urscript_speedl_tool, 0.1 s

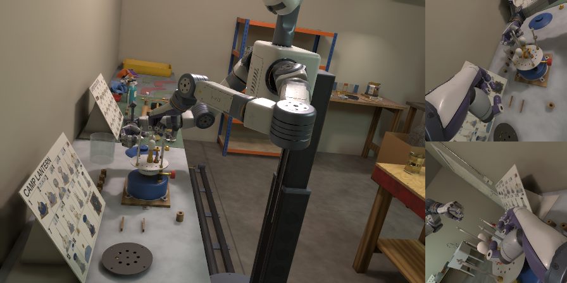R -203 499 1346, 75 -5 -66, -67 -1 -75, 19, tips 17 23 107, 17 71 108, 7 44 74, -10 40 66, -21 39 59. L -95 405 1107, 0 100 -1, 80 0 -60, 6, tips 18 -32 106, 18 -62 108, 7 -43 74, -10 -40 66, -22 -39 60. Base. Camera 1538, 5 33 94, 99 -15 0

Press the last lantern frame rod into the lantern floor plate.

speedl(in_tool([0.022, -0.005, -0.113, 0.05, -0.25, 0.00]), a=5) # right
rq_move(205) # right
set_thumb([0.000, 0.000, 0.000]) # right
set_index([0.000, 0.000, 0.000]) # right
set_middle([0.000, 0.000, 0.000]) # right
set_ring([0.000, 0.000, 0.000]) # right
set_little([0.000, 0.000, 0.000]) # right
speedl(in_tool([0.000, 0.000, 0.000, 0.00, 0.00, 0.00]), a=5) # left
rq_move(238) # left
set_thumb([0.000, 0.000, 0.000]) # left
set_index([0.000, 0.000, 0.000]) # left
set_middle([0.000, 0.000, 0.000]) # left
set_ring([0.000, 0.000, 0.000]) # left
set_little([0.000, 0.000, 0.000]) # left
set_base([0.000, 0.000, 0.00])
